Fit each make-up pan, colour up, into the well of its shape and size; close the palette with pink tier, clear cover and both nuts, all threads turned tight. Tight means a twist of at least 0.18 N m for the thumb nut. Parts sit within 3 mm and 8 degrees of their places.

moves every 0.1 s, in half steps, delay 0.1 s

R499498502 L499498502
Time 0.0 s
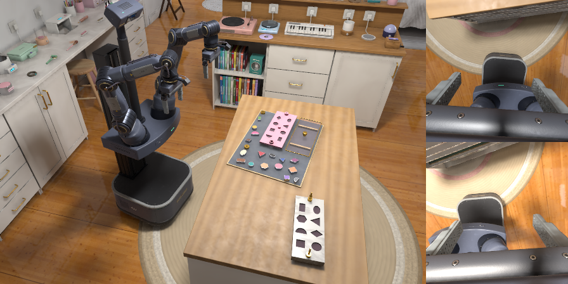C541 R446725574500600500454500411110e373693584 L490718640500600500454500411110e444692694

R499496502 L499496502
R499488502e500488500 L499488502e500488500
R499476502e500474500 L499476502e499474502
R496464502e500462500 L496464502e499462502
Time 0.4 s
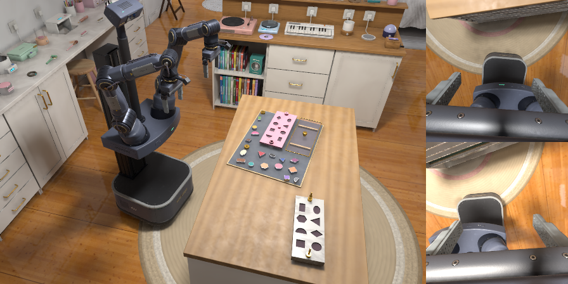C541 R446722574500600500454500411110e373690584 L490715640500600500454500411110e444690694

R496454502e502460501 L496454502e501460498
R499444502e506458499 L499444502e498458492
R499446502e506456499 L499446502e498456492
R497452501e503458499 L499454502e496456495
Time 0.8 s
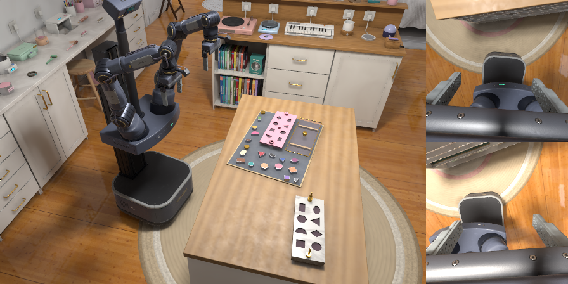C541 R446711574500600500454500411110e374681584 L490705640500600500454500411110e444681693

R499456502e502458501 L499456502e498458499
R499456502e502456501 L499454502e502458501
R499458502e500456500 L499456502e503458502
R499452502e501458498 L499454502e498456499
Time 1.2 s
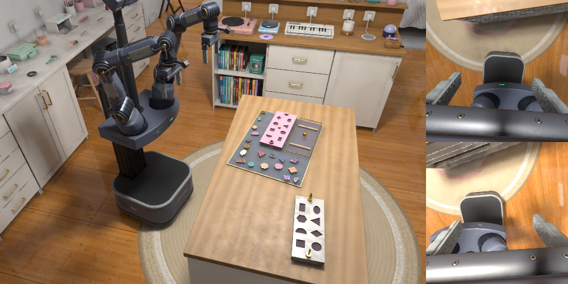C541 R446702574500600500454500411110e374672584 L490695640500600500454500411110e444671693

R499452502e503456499 L497452501e498454499
R497452501e502456501 L497452501e498454499
R496452502e502454501 L499452502e500456500
R498454503e500456500 L499454502e502456501
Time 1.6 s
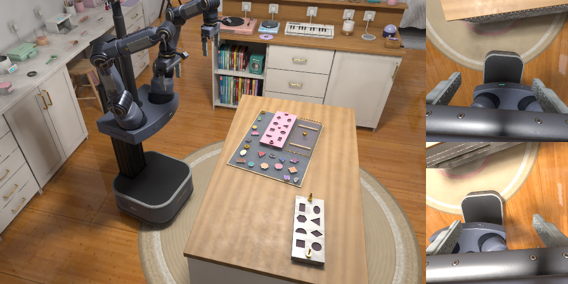C541 R446692574500600500454500411110e374662584 L490685640500600500454500411110e443661693

R499456502e502456501 L499454502e503456502
R499454502e502456501 L498456503e503456502
R499456502e500456500 L498458503e505458503
R499464502e497458501 L497464501e504458505
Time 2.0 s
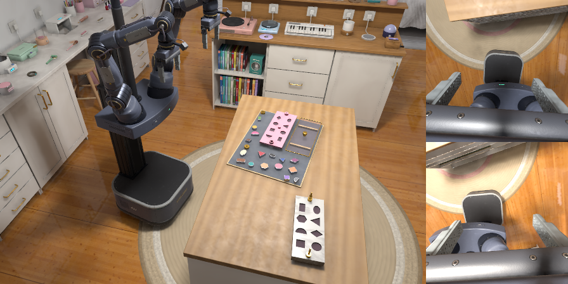C541 R446682574500600500454500411110e374652584 L490676640500600500454500411110e444652694

R497474501e496464500 L497474501e501464506
L499486502e500482504
L498494503
hold
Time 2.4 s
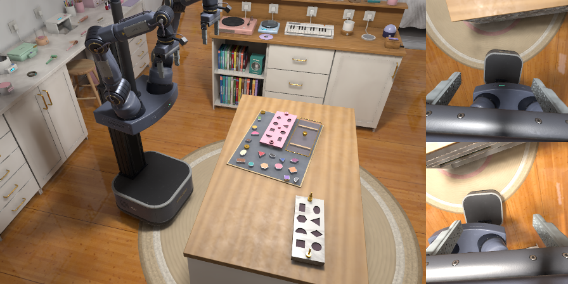C541 R446680574500600500454500411110e373648584 L490673640500600500454500411110e444647695

hold
hold
hold
B503498495
B511492485
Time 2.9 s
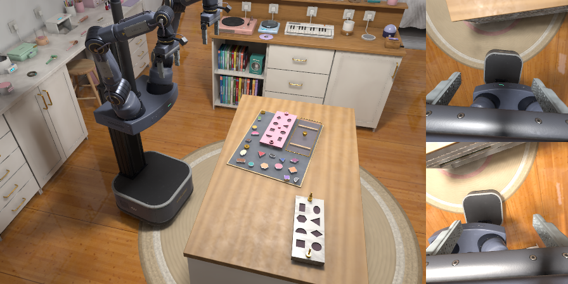C541 R446679574500600500454500411110e373648583 L490673640500600500454500411110e444647694

B521484472
B530476459
R499500494 B538470447
B545464437
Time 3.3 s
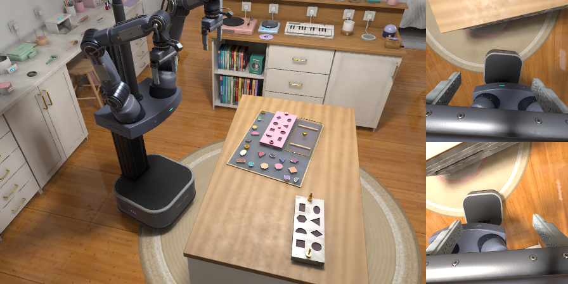C541 R441679553500600500444500417110e370648571 L492673614500600500444500417110e453647672

B548461433
B550459429
B550459428
B549460430
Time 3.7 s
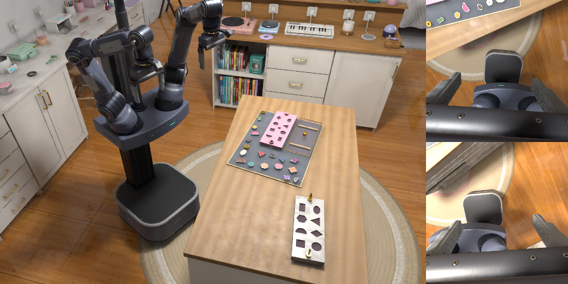C541 R427679518500600500428500430110e361648550 L489673566500600500428500430110e463647632

B546462435
B541467443
B532475455
B524482466
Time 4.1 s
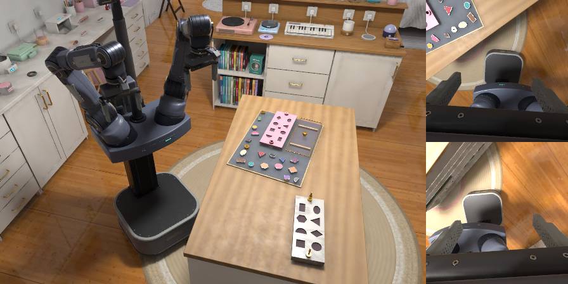C541 R409679491500600500417500444110e349648535 L479673528500600501417500444110e465647599

B514489480
B507496490
B510499489
B520499478
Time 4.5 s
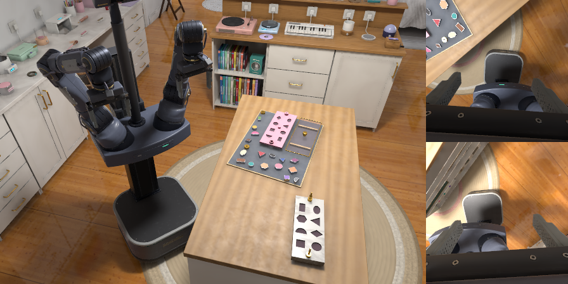C541 R404679487500600500415500448110e347648532 L476672520500600500415500448110e465647590

B533497463
B544495451
B553493441
B560492432
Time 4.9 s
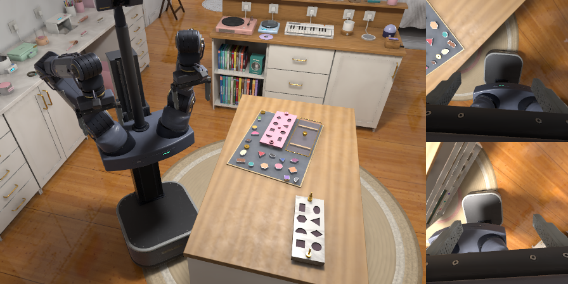C541 R396679469500600500408500460110e346648522 L472673493500600500408500460110e471647563

B562491429
B566490425
B565491426
B561492431
